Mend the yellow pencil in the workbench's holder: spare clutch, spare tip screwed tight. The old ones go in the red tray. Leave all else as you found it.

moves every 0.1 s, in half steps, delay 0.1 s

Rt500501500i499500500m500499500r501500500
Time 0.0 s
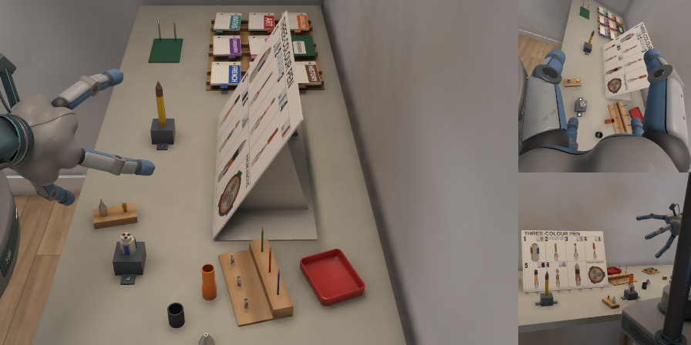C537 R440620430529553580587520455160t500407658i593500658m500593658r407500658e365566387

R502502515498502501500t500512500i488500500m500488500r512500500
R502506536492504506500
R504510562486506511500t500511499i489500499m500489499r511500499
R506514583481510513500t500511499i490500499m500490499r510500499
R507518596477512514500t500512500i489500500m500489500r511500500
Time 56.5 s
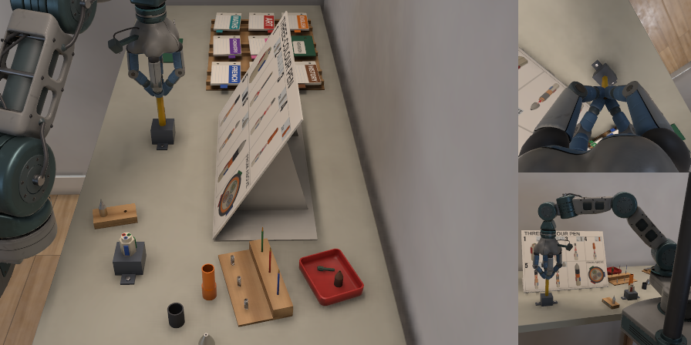C537 R447663539500600500491500600002t500490656i511500656m500512656r490500656e424586472

R501504498t500495500i505500500m500505500r496500500
Rt500490500i509500500m500509500r490500500
Rt500491500i509500500
Rt500494501i506500501m500505501
hold
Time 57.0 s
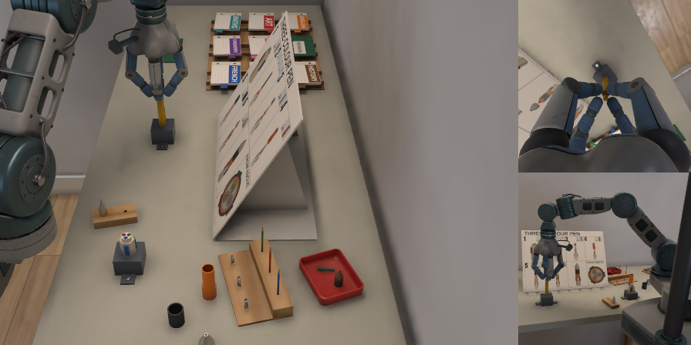C537 R447664539500600500491500600021t500480656i520500657m500521657r480500657e424586472

hold
hold
hold
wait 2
R500478500t500497501i502500500m500502500r498500501
R499456496502498499500
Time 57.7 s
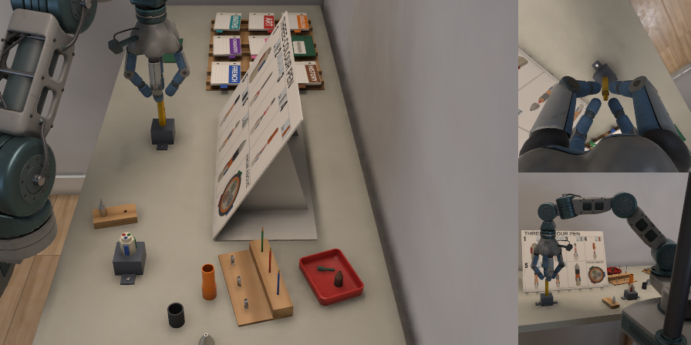C537 R447664539500600500491500600025t500478657i522500658m500523658r478500657e424586472

R492448477509494490500t500498500r498500500
R485456454515488484500r499500500
R479474437521486479500
R480494434524484476500
R479504431522482475500
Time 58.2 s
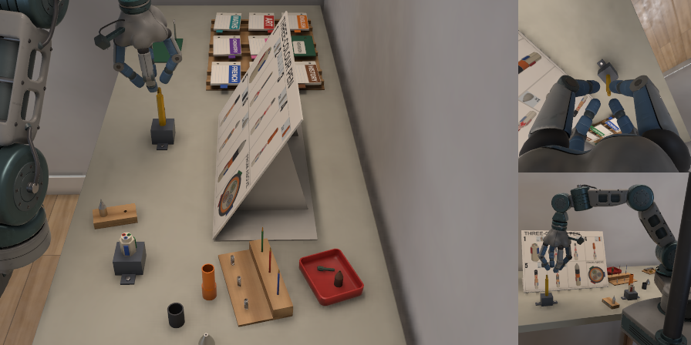C537 R444653531510599511483491598030t500476657i524500658m500524658r476500657e417577456

R475504424520482475500
R473506415514480475500
R471508403509478476500
R470512399496476484500
R470514399485476495500
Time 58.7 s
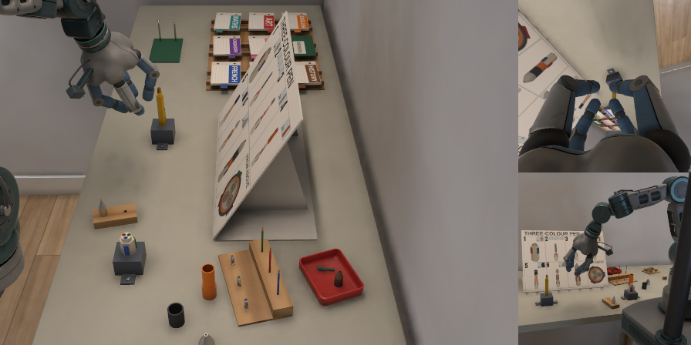C537 R438655510528591531462481591030t500476657i524500658m500524658r476500657e404568426

R474514407475478505500e496488443
R476514413471480512500
R479514423471480519500
R481512430470482522500
R484510437472484523500
